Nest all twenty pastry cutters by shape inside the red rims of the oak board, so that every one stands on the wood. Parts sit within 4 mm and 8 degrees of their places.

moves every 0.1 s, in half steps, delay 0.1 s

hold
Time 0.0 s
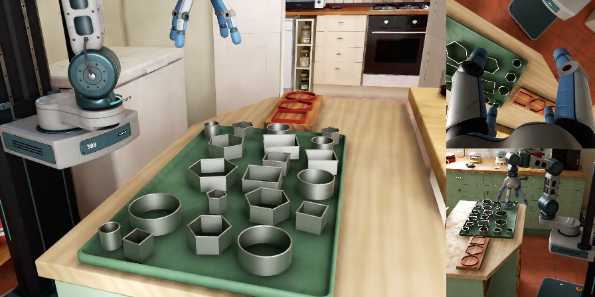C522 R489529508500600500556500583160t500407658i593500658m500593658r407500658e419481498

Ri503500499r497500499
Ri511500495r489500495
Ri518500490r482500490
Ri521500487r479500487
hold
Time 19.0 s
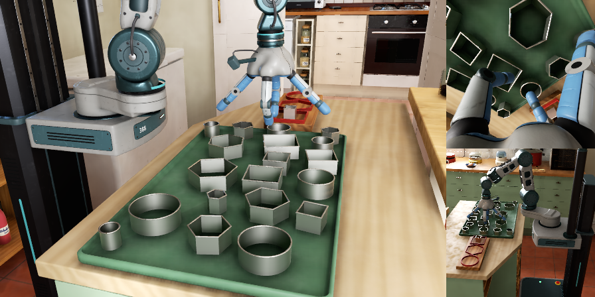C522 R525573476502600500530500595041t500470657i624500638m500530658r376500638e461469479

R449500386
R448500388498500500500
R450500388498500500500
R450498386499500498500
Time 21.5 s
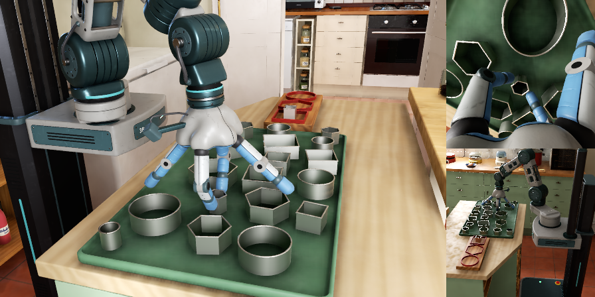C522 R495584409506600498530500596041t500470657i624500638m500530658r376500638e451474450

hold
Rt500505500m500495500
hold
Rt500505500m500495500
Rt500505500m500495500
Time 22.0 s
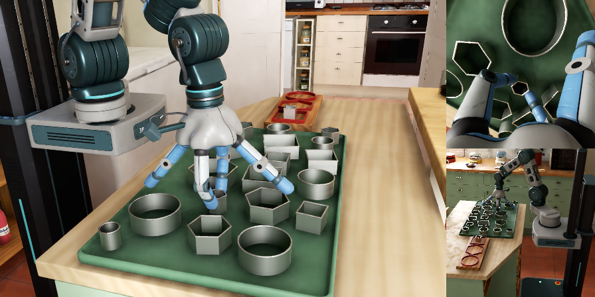C522 R495584409506600498530500596032t500475657i624500638m500525658r376500638e451474450

Rt500501500m500498500
Rt500502499m500495498
Rt500505497i497500503m500490495r503500503
Rt500508496i493500506m500487494r507500506
R500490500i493500506r507500506
R500470500t500508497i493500505r507500505
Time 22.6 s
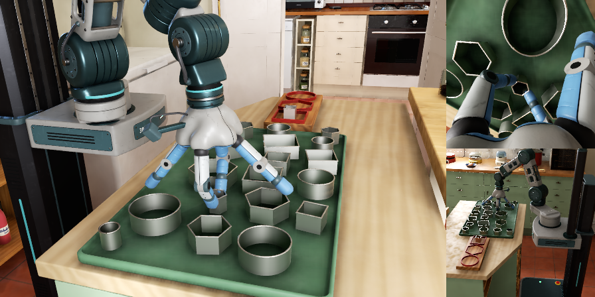C522 R495584409506600498530500596028t500476657i620500642m500523657r380500642e451474450

R503450505500498498500i493500505r507500505
R504442509i493500505r507500505
R512446528500496500500i493500505r507500505
R524458553501494502500i493500505r507500505
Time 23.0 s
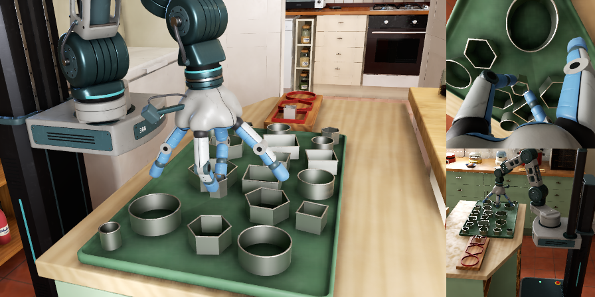C522 R495574410507600497529500596028t500476657i612500648m500523657r389500648e446471456

R537474584501492502500i493500504r507500504
R546488604500490500500i494500504r506500503
R551498616500488500500
R552500621502486500500i496500502r505500502
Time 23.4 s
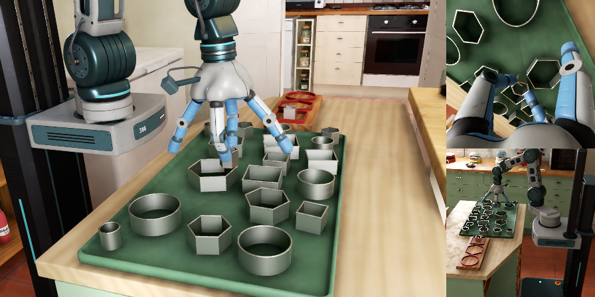C522 R503569429507600498522501597028t500476657i604500653m500523657r397500653e446469466

R552502621502486500500i500500499r506500503
R550500620502488500500
R552500621502488500500i498500501
R552500619500488500500i495500502
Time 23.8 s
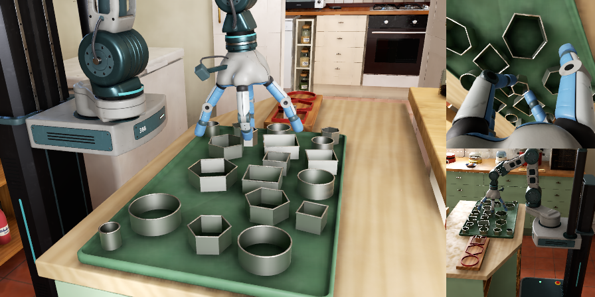C522 R514569454507600499513500599028t500476657i603500653m500523657r402500656e450468474

R552502621500486500500
R552500621502486500500
R552500621502488500500
R552500619500488498500
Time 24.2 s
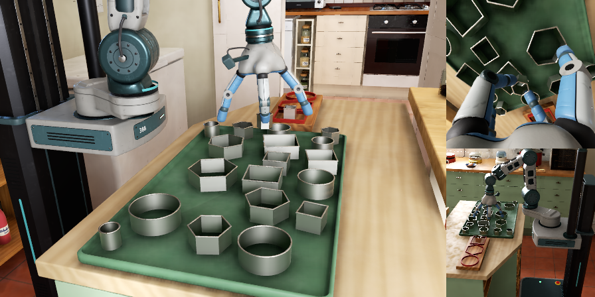C522 R526569480506600499504501600028t500476657i597500655m500523657r403500656e460468481

R550500620500486498500
R550500620502486500500
R552500619502488500500
R552500619500488500500
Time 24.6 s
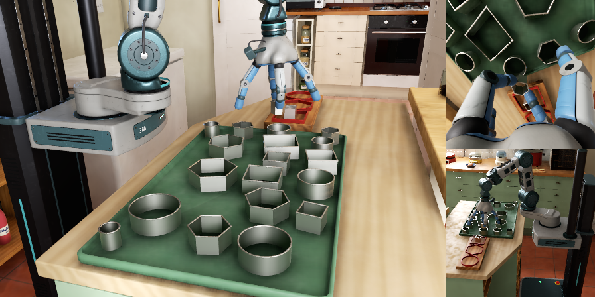C522 R536569506506600500494500600028t500476657i597500655m500523657r403500656e472470492

R552500621500488498500
R550500620500488498500
R548502611500488498500
R543502598500488498500
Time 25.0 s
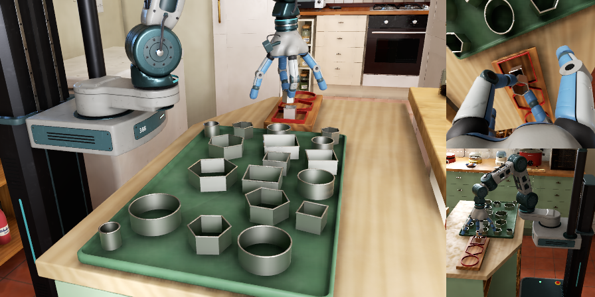C522 R547569531506600500486501599028t500476657i597500655m500523657r403500656e485474507

R534504577502492499500
R523506555502494499500
R512506532
R506504516
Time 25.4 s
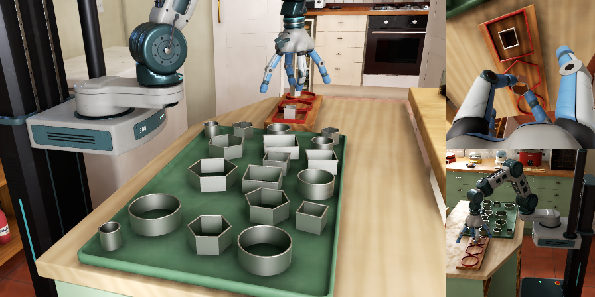C522 R554570546506600501480500598028t500476657i597500655m500523657r403500656e491477515

R502502507
hold
R500500500
hold
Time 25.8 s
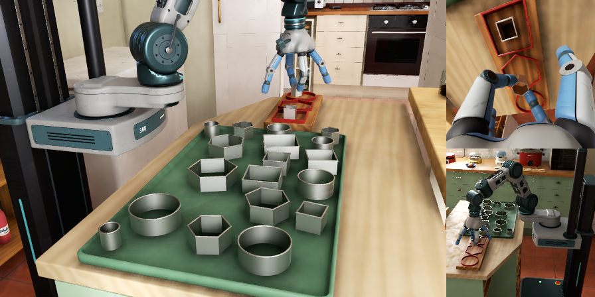C522 R554571548507600501480500598028t500476657i597500655m500523657r403500656e491477516

hold
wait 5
R499510498
R499520498
R498532500
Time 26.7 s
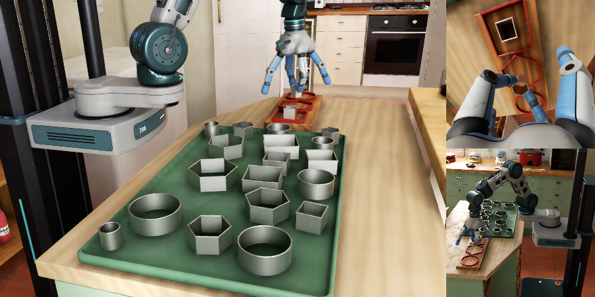C522 R554573547507600501480500598028t500476657i597500655m500523657r403500656e492477516

R500538500
R500534500
R500522500
R498510500
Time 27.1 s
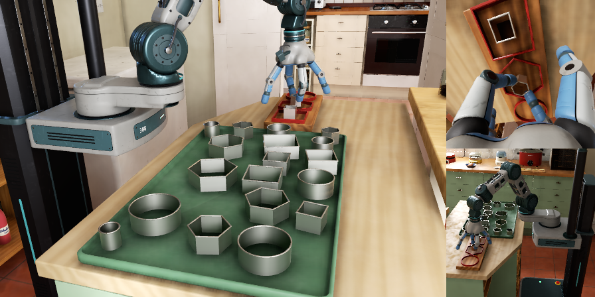C522 R554580548507600501480500598028t500476657i597500655m500523657r403500656e494479517

hold
hold
hold
R500500500498500501500t500504499m500494498
Rt500499500m500499500
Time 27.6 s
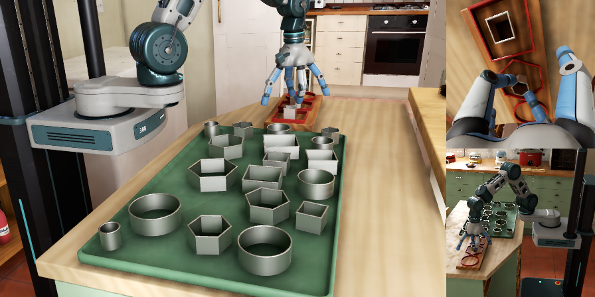C522 R554580547507600501480501598028t500476657i597500655m500524657r403500656e494479517

Rt500498500m500502500
Rt500496500m500504500
Rt500496500m500504500
Rt500498500i502500499m500504500r498500499
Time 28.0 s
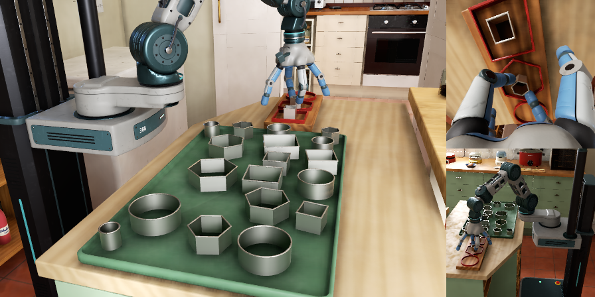C522 R554580547506600500480501598036t500472657i597500655m500527658r403500656e495479517

Rt500499500i512500493r486500492
Rt500499500i515500492r485500492
R500490500i519500488r485500491
R500472500i512500492r486500490
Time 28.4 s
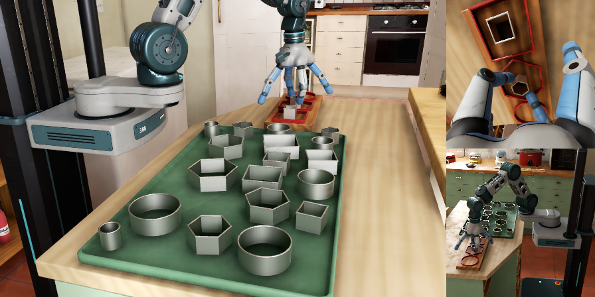C522 R554580547506600500480501598040t500471657i612500648m500529658r389500648e494479517

R495464488500502500500i510500492r489500491
R483468471500506500500i507500494r491500493
R466478446500514500500
R450490419502522500500i503500497
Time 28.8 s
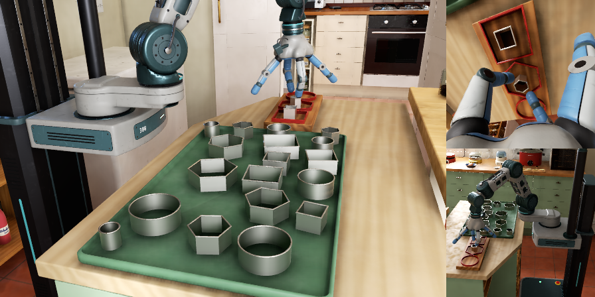C522 R550573542507600500485501599040t500470657i622500639m500530658r377500639e488475512

R439496398501526502500r499500499
R433498388500528502500
R430500387499530504500i500500501
R430500387499530504500e433486429
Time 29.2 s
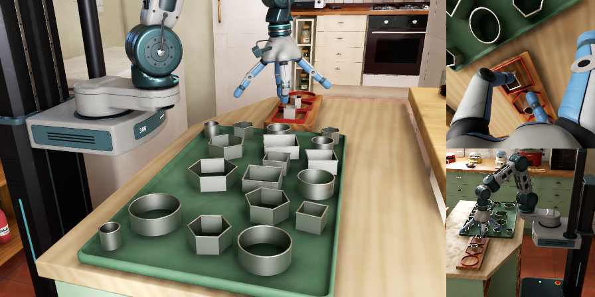C522 R537573519506600499506500600040t500470657i624500638m500530658r376500638e475470498

R430500385499530504500i501500500
R429500383500530502500
R430500387500530502500
R430498387500530502500
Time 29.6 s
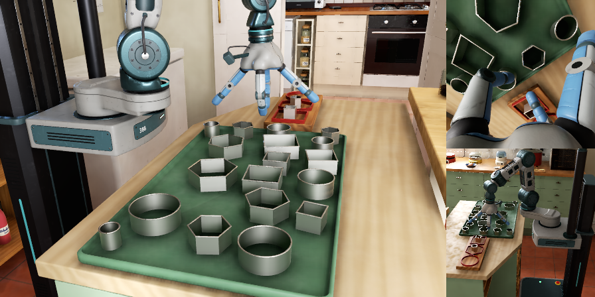C522 R522573495505600498527500596040t500470657i624500638m500530658r376500638e459468484

R430498385501530504500
R430500385501530504500
R432500386500530502500e440500462
R430500387500530502500e442500459
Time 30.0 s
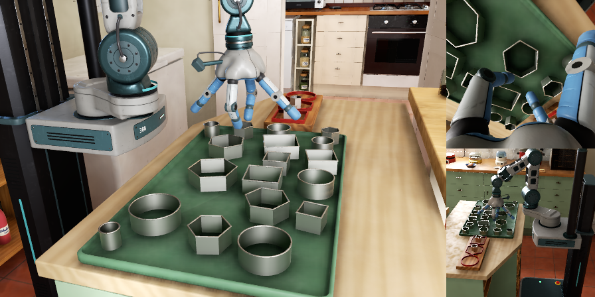C522 R507573470503600498548500588040t500470657i624500638m500530658r376500638e444468476

R430498385500530502500e449500466
R430500385500530502500
R432500388500530502500
R430500387500530502500
